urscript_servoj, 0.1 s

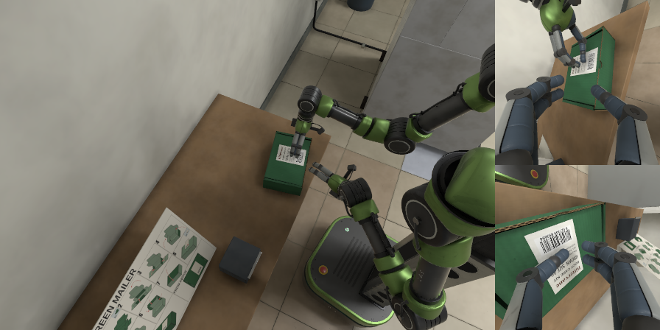R joints -13 13 90 4 -103 -93, 505 -18 909, -20 66 -72, -20 69 69, 19, tips 0 -21 147, 12 15 146, -12 14 146. L joints -33 -31 134 11 -75 30, 382 38 972, 83 -30 -47, -54 -28 -79, 39, tips 0 29 146, 12 -28 146, -12 -28 147. Torso joints 693. Base. Camera 254 632 2043, 29 -38 -88, -81 -58 -1
servoj([-0.2221, 0.2285, 1.5739, 0.0684, -1.8045, -1.6192]) # right
rq_move(217) # right
set_thumb([0.000, -0.021, 0.147]) # right
set_index([0.012, 0.015, 0.146]) # right
set_middle([-0.012, 0.014, 0.146]) # right
servoj([-0.5685, -0.5421, 2.3359, 0.1960, -1.3072, 0.5241]) # left
rq_move(175) # left
set_thumb([0.000, 0.029, 0.146]) # left
set_index([0.012, -0.028, 0.146]) # left
set_middle([-0.012, -0.028, 0.147]) # left
set_torso([0.693])
set_base([0.000, 0.000, 0.0000])

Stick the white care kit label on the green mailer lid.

servoj([-0.2133, 0.1737, 1.6240, 0.0716, -1.8027, -1.6285]) # right
rq_move(226) # right
set_thumb([0.000, -0.016, 0.145]) # right
set_middle([-0.012, 0.014, 0.147]) # right
servoj([-0.5667, -0.5417, 2.3339, 0.1971, -1.3062, 0.5224]) # left
set_base([0.000, 0.000, -0.0002])
